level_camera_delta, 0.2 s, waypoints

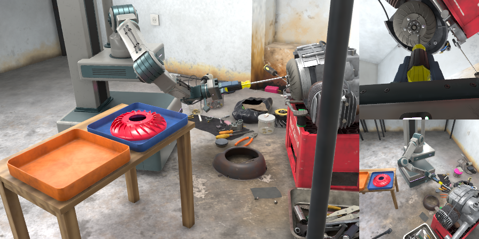R 217 578 1591, 97 -18 -13, 23 77 60, 31. Base. Camera 952, -2 42 91, 100 6 0

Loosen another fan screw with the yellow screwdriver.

R502499498500499500490 B500500500
